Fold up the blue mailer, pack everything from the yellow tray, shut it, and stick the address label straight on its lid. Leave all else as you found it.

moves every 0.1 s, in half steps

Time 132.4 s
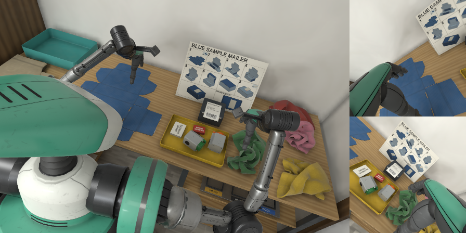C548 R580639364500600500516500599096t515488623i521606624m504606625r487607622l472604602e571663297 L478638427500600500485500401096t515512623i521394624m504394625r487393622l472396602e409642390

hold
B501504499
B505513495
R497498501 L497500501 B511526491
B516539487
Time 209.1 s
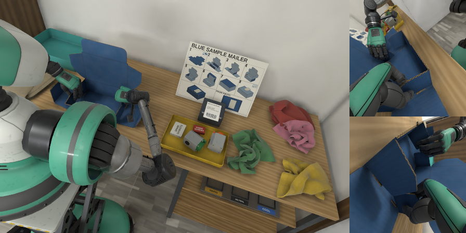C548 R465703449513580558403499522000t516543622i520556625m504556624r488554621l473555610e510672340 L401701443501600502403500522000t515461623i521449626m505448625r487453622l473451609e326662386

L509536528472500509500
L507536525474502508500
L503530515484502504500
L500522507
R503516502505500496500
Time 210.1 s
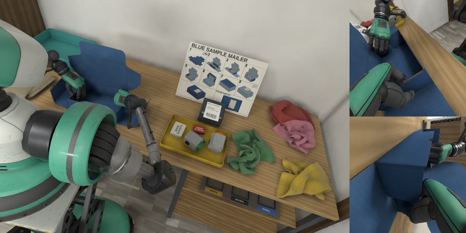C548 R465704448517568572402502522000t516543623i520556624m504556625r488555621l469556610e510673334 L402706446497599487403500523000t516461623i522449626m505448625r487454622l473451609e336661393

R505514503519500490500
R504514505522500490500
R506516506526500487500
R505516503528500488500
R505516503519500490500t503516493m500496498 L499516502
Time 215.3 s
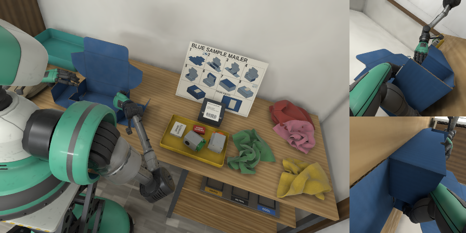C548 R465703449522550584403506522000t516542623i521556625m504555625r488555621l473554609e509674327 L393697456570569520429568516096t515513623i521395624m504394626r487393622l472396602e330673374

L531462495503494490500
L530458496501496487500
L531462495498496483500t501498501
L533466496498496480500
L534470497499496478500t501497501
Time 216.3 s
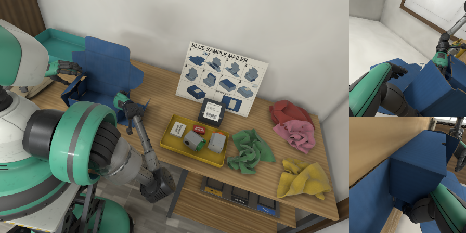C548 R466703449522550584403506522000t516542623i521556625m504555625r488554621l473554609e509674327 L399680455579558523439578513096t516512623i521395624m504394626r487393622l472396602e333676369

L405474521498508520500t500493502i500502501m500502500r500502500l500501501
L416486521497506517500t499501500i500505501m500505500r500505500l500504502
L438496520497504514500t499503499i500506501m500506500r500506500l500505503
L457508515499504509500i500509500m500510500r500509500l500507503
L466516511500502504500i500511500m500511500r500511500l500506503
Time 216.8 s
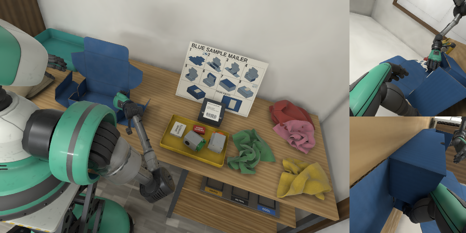C548 R466703449522550584403506522000t516542623i521556625m504555625r488555621l473554609e509674327 L381678459572566519431571516092t515511623i521405626m504403626r487403622l472403606e324669375

L477524508i500511500m500511500r500511500l500507503
L485530505i500511500m500512500r500511500l500509503e496496502
L496534502i500511500m500512500r500511500l500509502
L502536501i500510500m500512500r500512500l500512501
L504526500t500489503i500504500m500503500r500505500l500506500
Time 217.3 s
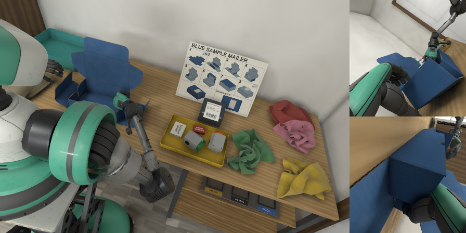C548 R466703449522550584403506522000t516542623i521556625m504555625r488555621l473554609e509674327 L379686459572566519431571515074t515511623i521422626m504422626r487421622l472419610e324669376

Lt500495501m500501500l500500499
Lt500492501i500502500m500502500r500502500l500502500
Lt500491500i500504500m500505500r500504500l500505500
Lt500490500i500505500m500506500r500505500
Lt500491500r500504500l500504500
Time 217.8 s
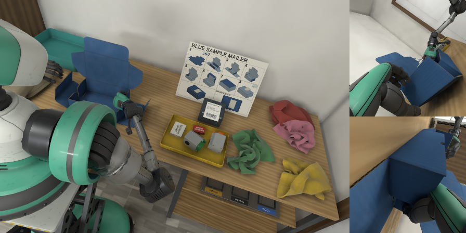C548 R466703449522550584403507522000t516542623i521556625m504555625r488555621l473554609e509674327 L379687459572567519431571515056t515497625i521426626m504426626r487425622l472423609e325669376

Lt500492499
Lt500491500
Lt500490500
Lt500496500i500502500m500501500
Lt500486498i500508499m500504499
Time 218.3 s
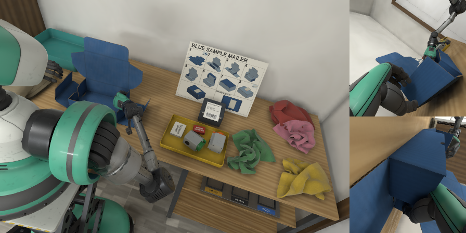C548 R466703449522550584403506522000t516542623i521556625m504555625r488555621l473554609e509674327 L379687459572567519431571515040t515484625i521429626m504429626r487427622l472425609e325669376

Lt500495500i500500499m500500499
L506510501t500497500i500497500m500499500
L514522499
L522530499
L524530498
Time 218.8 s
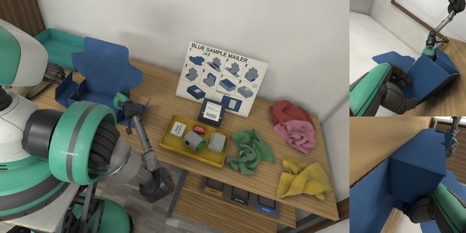C548 R466703449522550584403507522000t516542623i521556625m504555625r488555621l473554609e509674327 L382691458572567518431571515035t515478625i521428625m504429625r487427622l472425609e326670375

L528526495
L536522493
L539516492502496497500
L541512493507492492500
L540500495509488492500
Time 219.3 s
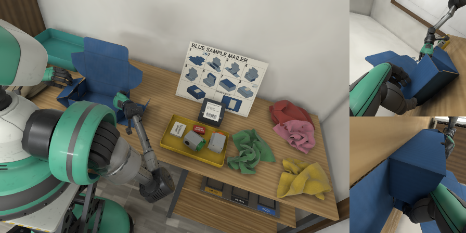C548 R465703449522550584403507522000t516542623i521556625m504555625r488555621l473554609e509674327 L390695457574563523433573515036t515479625i521427625m504428625r487427622l472425609e330674373

L542484499513484494500i500501500
L544478500515484497500
L546480501516484500500e505516471
L546488501514486503500i500501500
L544494500514488508500t499498500
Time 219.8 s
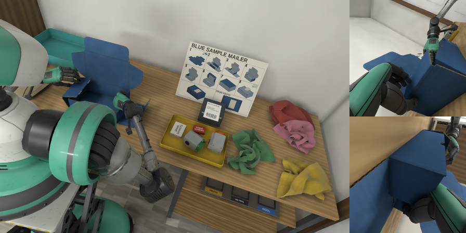C548 R466703449522550584403507522000t516542623i521556625m504555625r488555621l473554609e509674327 L401691457570560540431571515036t515480625i521428625m504428625r487427622l472425609e332678365

L539506500513490517500
L531518502514492524500
L522522501512496528500
L513520501509498528500
L509518501509500528500t501498499
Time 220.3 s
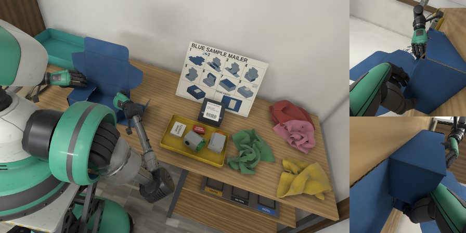C548 R466703449523550584403507522000t516542623i521556625m504555625r488555621l473554609e509674327 L406694457554568550417552519035t514478625i521428625m504428625r487427622l472425609e331678364

L509520501510498531500
L510524499509498533500
L510524499508500534500t501501500
L509528501509500533500
L506532501511500529500t501501501
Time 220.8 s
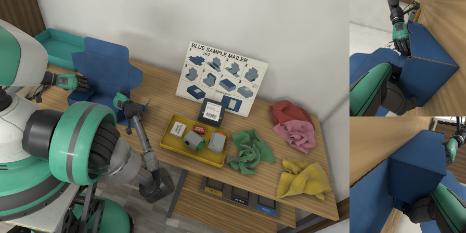C548 R466703449523550584403507522000t516542623i521556625m504555625r488555621l473554609e509674327 L407700457533576556406525521035t515478624i521427626m504428625r487427622l472425609e327675367

L504524500507500520500
Li501502499
L501504503
hold
Li501503500
L498504503t500494500i500499500m500505500r500505500l500504500
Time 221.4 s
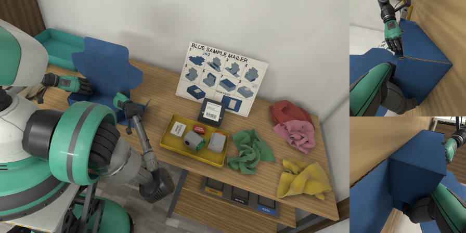C548 R466703449523550584403507522000t516542623i521556625m504555625r488555621l473554609e509674327 L408702457529576558404519522036t515478625i521426625m504429625r487428622l472425609e327675368

L498506508501500503500r500506500l500510500
L497508510500502504500t500499500m500505500r500509500l500512500
L494508510501502505500t501489497i500508499m500503498r500502500l500501500
L491510508501500505500t502474491i499516497m500507497
L491510508t504463484i499522494m501511495
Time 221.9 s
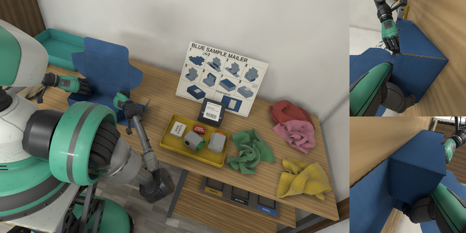C548 R466703449523550584403507522000t516542623i521556625m504555625r488555621l473554609e509674327 L406704458526577559404515523025t514469623i521428625m504431625r487433622l472432609e327674368

L493506508500500504500t504468486i499521494m501512496r501502499
Li499520494m500513496r501509497l500501500
Lt506474489m500512496l500503500
Li500517495m500512496
Li500517495r501508498
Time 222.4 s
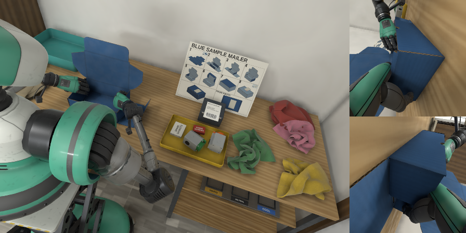C548 R466703449523550584403507522000t516543623i521556625m504555625r488554621l473554609e509674327 L405704458525577559404513523015t513464622i521434624m504434624r488436621l472434609e326674369

hold
L501504503
L502510501499498502500t507474488r500508497
L502518501501498503500
L503522502
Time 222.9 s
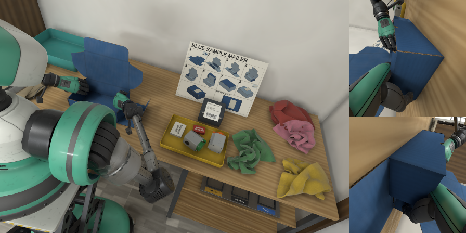C548 R466703449523550584403507522000t516543623i521556625m504555625r488554621l473554609e509674327 L405705458524577560403512523012t513463621i521436624m504436624r487437621l472434609e327674369

L503524502
L503526502498500503500
L503528502
L504528500t506473488i499511496m500506498r501503499
hold
hold
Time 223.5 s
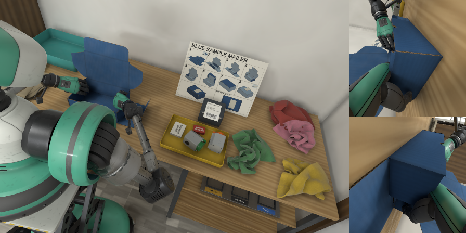C548 R466703449523550584403507522000t516543623i521556625m504555625r488554621l473554609e509674327 L405705458522577560403510522009t512462621i521438623m504437624r488437621l472434609e327674369

Lt507474488
hold
L506522501
L506516501499502497500
L506510501
L506502501
L506500501498502499500
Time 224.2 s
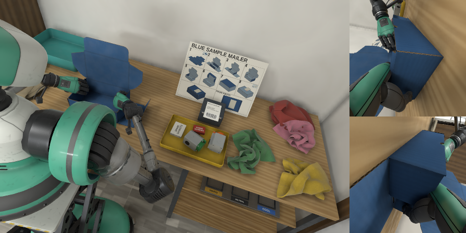C548 R466703449523550584403507522000t516543623i521556625m504555625r488554621l473554609e509674327 L405705458522577559403511522009t512462621i521438624m504437624r488437621l472434609e326674369

L506498501
Lr500504499
hold
L504504500
L504510500i500512496
L505516499t506475488
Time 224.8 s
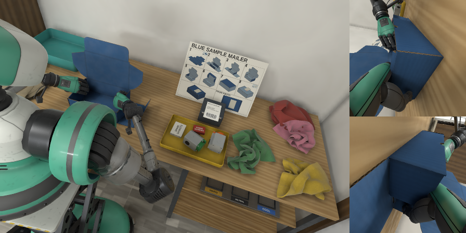C548 R466703449523550584403507522000t516543623i521556625m504555625r488554621l473554609e509674327 L405705459523577559403511522009t512461621i521437624m504437624r488437621l472434609e326674369

L505520499m500507497
L505524499
L505526499499502502500
L505528499t507475488
hold
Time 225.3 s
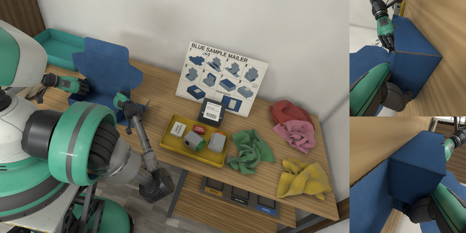C548 R466703449523550584403507522000t516543623i521556625m504555625r488554621l473554609e509674327 L405705459522577560403511522008t511461621i521438624m504437624r488437621l472434609e327674369

L505528499499502502500
hold
hold
R503520502494498503500 Lt507478490i499509496m501505498
R502518504478500510500t501515494i499491497m500497499 Lt506483494i499506498m501504499r500503499
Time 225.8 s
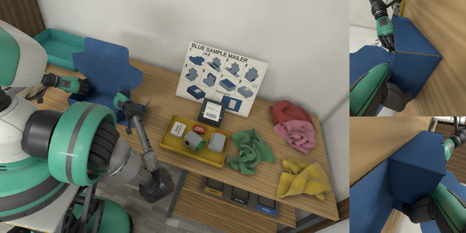C548 R466703449522552582403506522000t515543623i521556625m504555625r488554621l473554609e509674328 L405705459522577560403511522008t511461621i521438623m504438624r488437621l472434609e327674369

R503514506469500514500t502514495i499492497 Lt506487496i500503499m500502500r500502499
R503512506464500514500t504513495 Lt505490497i500502500r500502500
R503510506462500515500t505512495r500501500e498494540 L504528500t505491498i500501500m500501500r500501500
R503510506463502513500i500492497 L504530500t505492498i500501500
R501512505474502508500t505511496 L504532500501502503500t505493498i500500499
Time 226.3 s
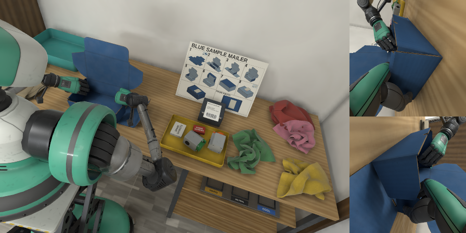C548 R466704449515575564403501523000t514543623i521556625m504555625r488555621l473554609e510672337 L405706459522578559403511522011t511463622i521438624m504437624r487437621l472434609e327674369

R501512503488500505500i500493497l499500500 L504532500502502504500t505493498
L503532499502502504500t505494498i500499500m500500499
Rt505511496m501498499 L503534499
R501512503 L503534499502502504500t504492498i500502500m500502500l501503500
Rl501499500 Li500502500
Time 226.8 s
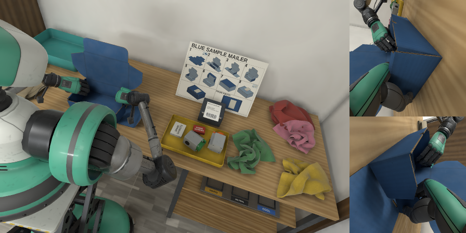C548 R466704449514578561403499523000t515542623i521556625m504555625r488555621l472554609e510672338 L405706459520579558403509522012t512464622i521437624m504437624r487437621l472435609e327674370

L503532499505502503500
hold
Li500501500r500501500
L503532499m500502500l500501500
hold
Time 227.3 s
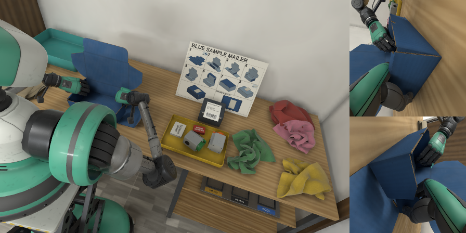C548 R466704449514578561403499523000t515542623i521556625m505555625r488555621l473554609e510672338 L405706459519579559403507522010t512464622i521439624m504439624r487438621l473437609e327673370

Lt504491498
Rt505511496i499493498l499500500 Li500501500r500501500
Ll500501500
hold
L503532502
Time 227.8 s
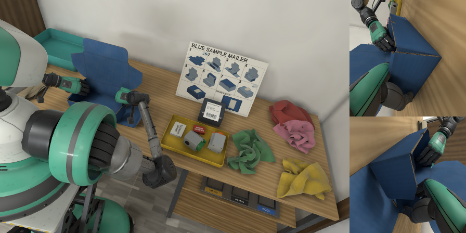C548 R466704449514578561403499523000t515543623i520556625m505555625r488555621l472554609e510672338 L405706459519579559403507522008t512463622i521440624m504440624r487439621l473439609e327673370

Rt505510496l501499500 L505532503503504502500t503494499
L505530503t501498500
L506520501503502502500t499500500i500499500m500499500r500499500l500499500
L504480498497502505500t500500499i500498500m500498500r500498500l500498500
L501432494491502508500t500498499i500500499m500499500r500499500l500499500
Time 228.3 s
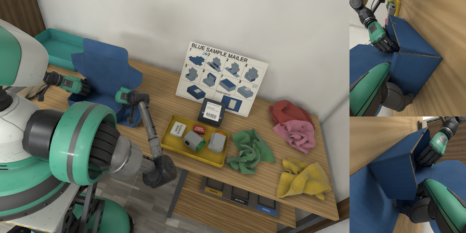C548 R466704449513578560403499523000t516543623i520557625m505555625r488555621l473553609e510672338 L406704458517581556403504523014t512467623i521438624m504438624r487438621l473437609e327673372

L501390491486500508500t501498499i500501500l500499500
L502384485482498511500t500502500i500498500m500497500r500496500l500496500
L526406475475498511500t501507500i500493501m500493500r500492500l500491500
L556438467470498513500t502509501i500491501m500493501l500492500
L581476459467498513500t502507501i500495501
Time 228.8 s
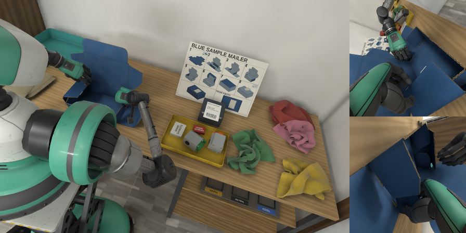C548 R466704449514579560403499522000t517543623i520557625m505555625r488555621l473553609e510672338 L412682452508592538402499521028t514474623i521430625m504432625r487431621l473429609e330666385

L587510457468498512500i500499501
L563556467475498507500m500499500
Rt502510497i500492497m500497499 L531594483484498504500
L506616494488500500500
L501614498491500499500
